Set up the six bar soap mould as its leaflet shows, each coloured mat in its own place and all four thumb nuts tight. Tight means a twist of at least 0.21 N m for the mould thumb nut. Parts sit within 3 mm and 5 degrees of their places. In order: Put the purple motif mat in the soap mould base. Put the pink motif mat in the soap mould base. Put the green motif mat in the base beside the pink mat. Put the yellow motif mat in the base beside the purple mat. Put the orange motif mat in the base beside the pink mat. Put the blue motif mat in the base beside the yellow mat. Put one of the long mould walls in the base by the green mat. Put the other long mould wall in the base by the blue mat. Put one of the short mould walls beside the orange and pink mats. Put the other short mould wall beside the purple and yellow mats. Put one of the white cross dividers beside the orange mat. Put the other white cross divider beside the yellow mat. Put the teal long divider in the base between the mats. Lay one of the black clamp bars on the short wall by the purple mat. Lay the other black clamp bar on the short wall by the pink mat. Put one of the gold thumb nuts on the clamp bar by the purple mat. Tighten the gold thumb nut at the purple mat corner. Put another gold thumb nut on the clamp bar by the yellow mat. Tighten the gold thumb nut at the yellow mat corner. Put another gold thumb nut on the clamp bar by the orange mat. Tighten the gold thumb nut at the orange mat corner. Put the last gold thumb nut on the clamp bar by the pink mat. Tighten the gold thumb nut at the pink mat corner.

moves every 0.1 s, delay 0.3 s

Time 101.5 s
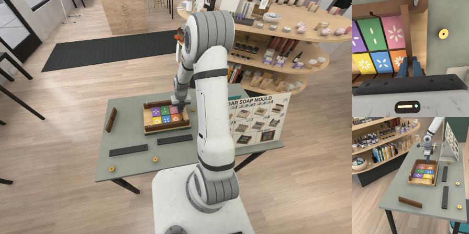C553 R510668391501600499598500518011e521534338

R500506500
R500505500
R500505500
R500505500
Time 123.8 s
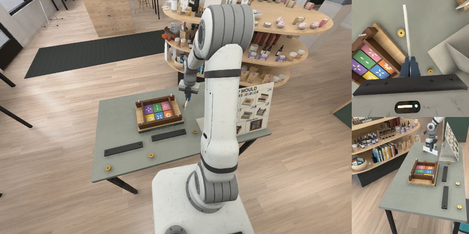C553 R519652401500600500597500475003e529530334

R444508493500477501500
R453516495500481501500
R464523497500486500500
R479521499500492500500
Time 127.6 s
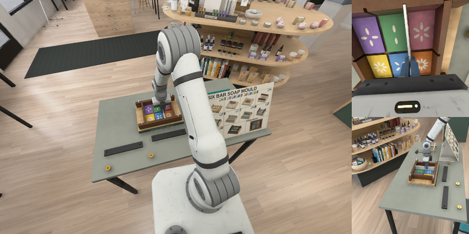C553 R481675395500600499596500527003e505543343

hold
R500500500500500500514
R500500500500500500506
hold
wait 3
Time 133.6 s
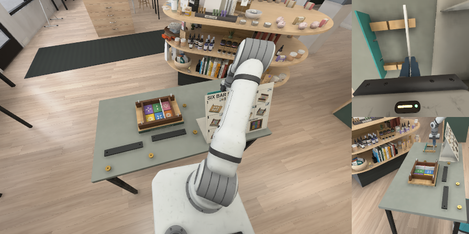C553 R587669422500600500527500404003e562553353

R444481486499479500500
R441491485500478500500
R441497485500478501500
R441499485500478501500
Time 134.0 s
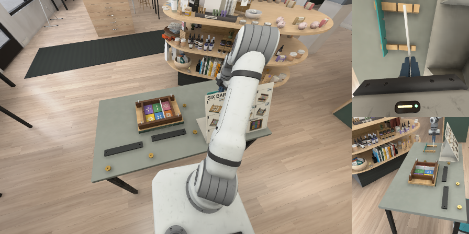C553 R574654419500600500544500410003e553542346

R440500485499478501500
R440500485500478500500
R440500485500478500500
R440500485500478500500
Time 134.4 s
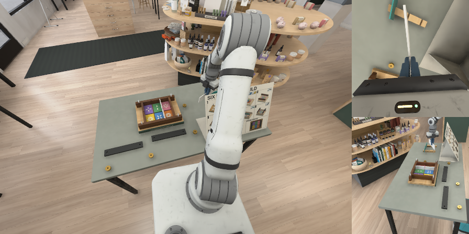C553 R549652412500600500570500428003e541535340

R441500485499478501500
R441500485499478501500
R441500484500478501500
R440500485500478500500
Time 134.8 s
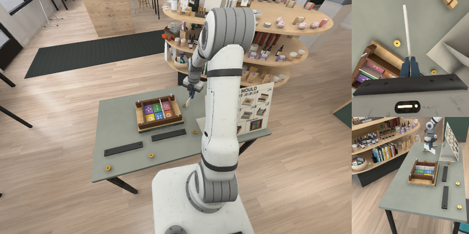C553 R525652406501600500589499454003e530532336

R440499485500478500500
R440500485500478501500
R441504485500478501500
R445509486500479500500
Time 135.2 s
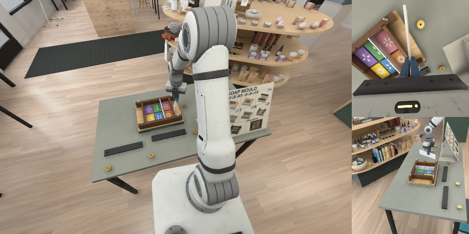C553 R500652400501600500599499484003e519531333

R454517489500483500500
R466522492500488501500
R480520495500493501500
R491514498
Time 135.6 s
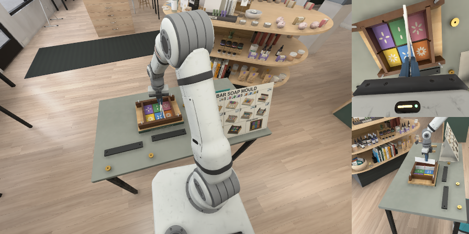C553 R476654393501600500599499515003e507533331

R498507499500499500500
R500502500
hold
hold
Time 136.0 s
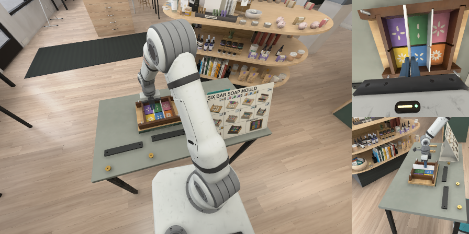C553 R467662391501600500596499527003e500537334

hold
R501501500
R500503500
R500505500
R500506500
R501506500
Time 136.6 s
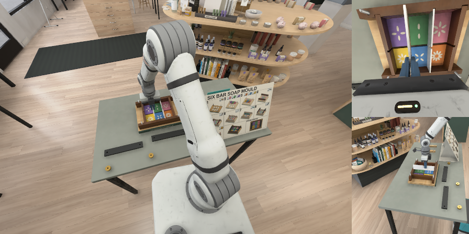C553 R467662391501600500596499527003e500538334

R500506500
R500506500
R500505500
R500505499
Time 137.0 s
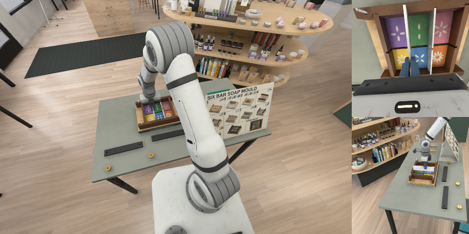C553 R467665391501600500596499527003e499539335

R500505499
R500506500
R500506500
R500506500
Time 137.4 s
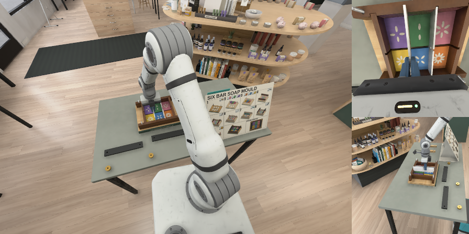C553 R467667391501600500596499527003e499540336

R500506500
R500506500
R501505500
R501505500
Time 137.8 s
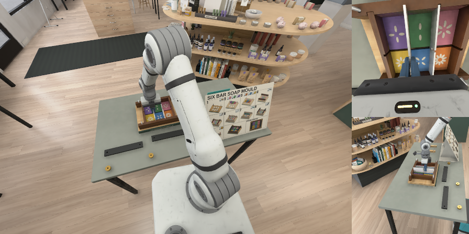C553 R467670391501600500596499527003e498541337

R500506500
R500506500
R500506500
R500505499
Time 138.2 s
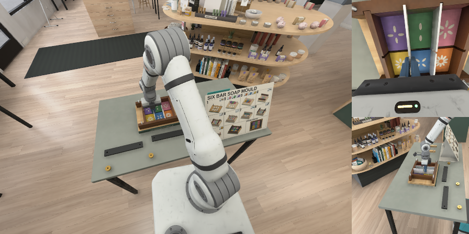C553 R467672391501600500596499527003e498543339

hold
hold
R500501500500500500514
R500501500500500500506
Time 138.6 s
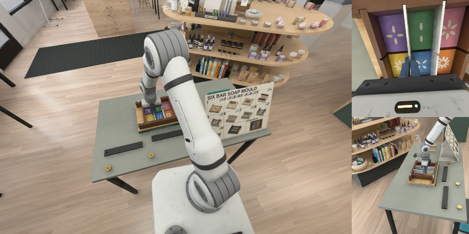C553 R467675391501600500596499527003e497544340

hold
hold
hold
hold
hold
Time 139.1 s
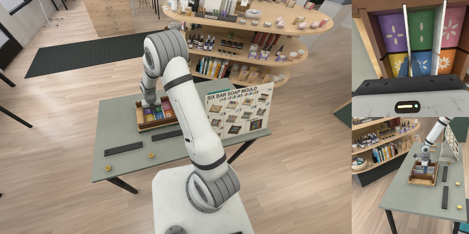C553 R467675391501600500596499527008e497544340

hold
R500492500
R500484500
R500476500
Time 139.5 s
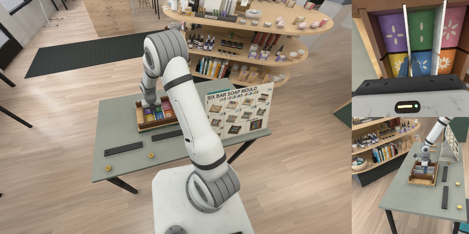C553 R467675391501600500596499527008e497544340

R502475500500501500510
R510481505500504500500
R521491510500508500500
R535498517500514500500
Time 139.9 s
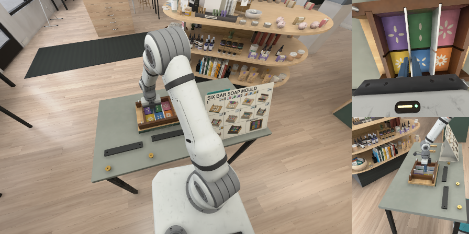C553 R467669391501600500596499527008e498541337

R546500523500519500500
R555500526500523500500
R558500528500524500500
R559500529500525500500
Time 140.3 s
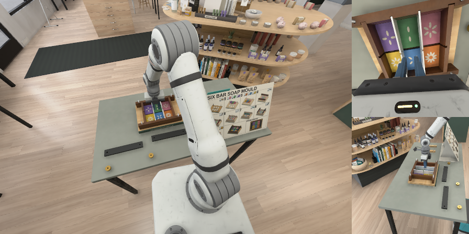C553 R475664395501600500599499516018e504538337

R558500529500525500500
R559500528500524500500
R559500528500524499500
R559500529500525499500
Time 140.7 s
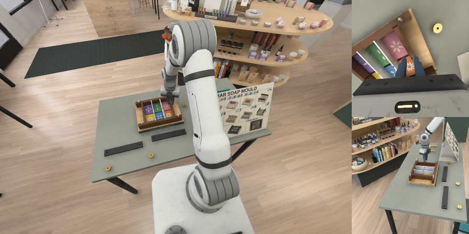C553 R497664406500600499598500482018e515540343

R558499529501525499500
R558499528501524500500
R559499528500524500500
R559500529500524500500
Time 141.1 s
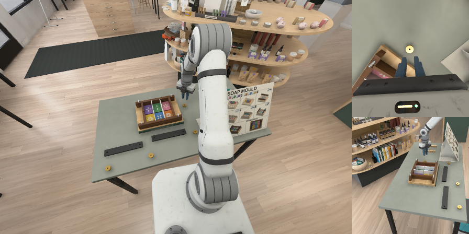C553 R521664418500600499586499449018e528544350

R559501529500525499500
R558500528500524499500
R555500527500523500500
R547500523501520500500
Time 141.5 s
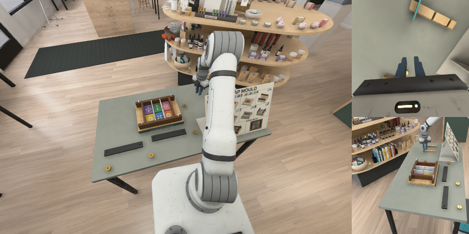C553 R543664429500600499567499426018e540551356

R536501517501515499500
R521502510501509499500
R510504505
R503503502500501500500
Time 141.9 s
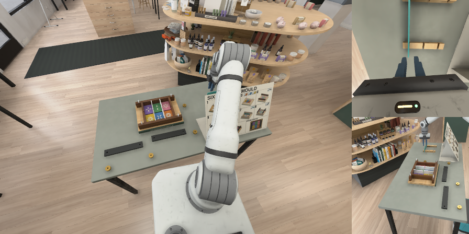C553 R568665441499600499535499406018e551562362

hold
hold
hold
R499506500
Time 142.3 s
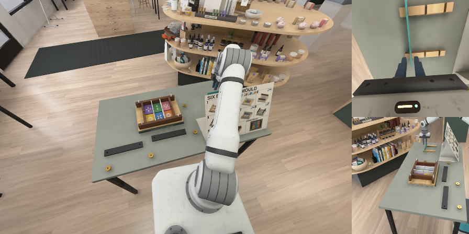C553 R574666445500600499527499404018e555566364

R499513500
R499523499
R500528499
R500526499
R500518500
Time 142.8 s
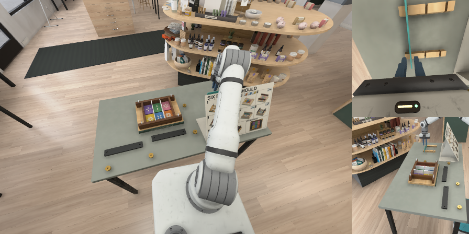C553 R574668445500600499527499404018e555567364

R500508500
hold
R500500500
R500500500500500500482
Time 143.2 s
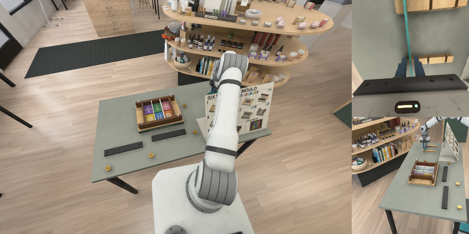C553 R574678444500600499527499404018e555572366

hold
hold
hold
hold
hold
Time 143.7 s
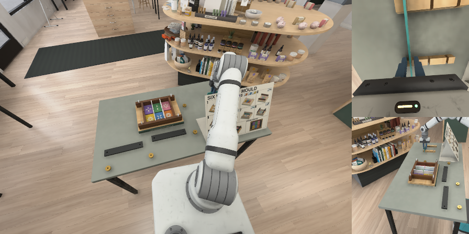C553 R574679444500600499527499404017e555573367

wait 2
R500492500
R500483500
R499470499
R496463497
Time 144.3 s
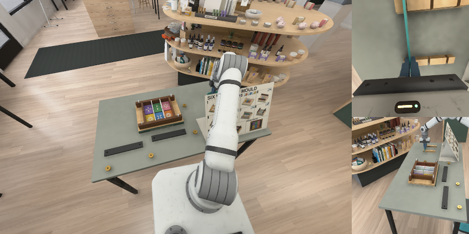C553 R573679444500600499527499404003e555573367

R486461494
R474466489
R458478482
R448489477
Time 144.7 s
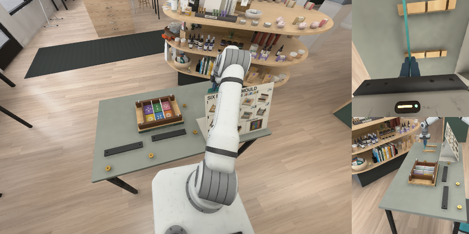C553 R572667444500600499527499404003e554566364

R442497474
R440499474
R440500474
R440500474
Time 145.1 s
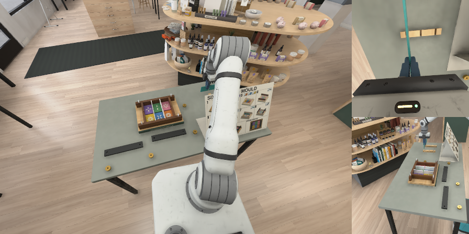C553 R555659436500600499527499404003e546554358

R440500473
R440500473
R440499474
R440500474
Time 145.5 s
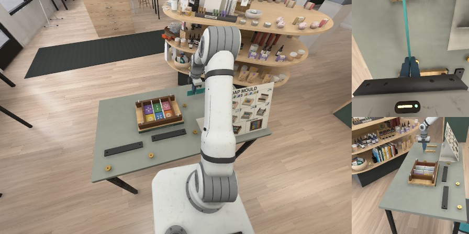C553 R530659425500600499527499404003e534545351

R439499474
R440500473
R440499474
R440500474
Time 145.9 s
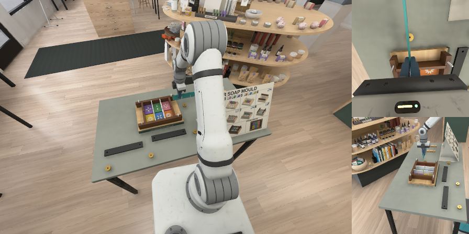C553 R508659415501600499527499404003e521540345

R440500474
R442500475
R452501479
R463504484
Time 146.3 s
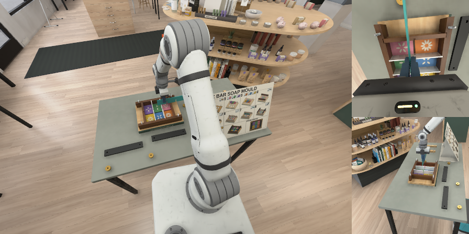C553 R481659403501600499527499404003e509538340

R478508490
R490510495
R497507499
hold
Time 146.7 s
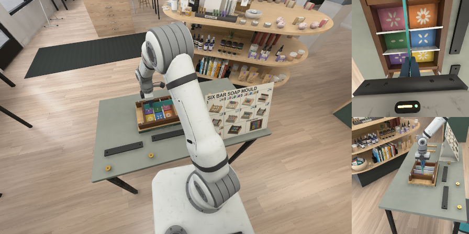C553 R462660395501600499527499404003e499539336

hold
hold
hold
R501501499
R501502499
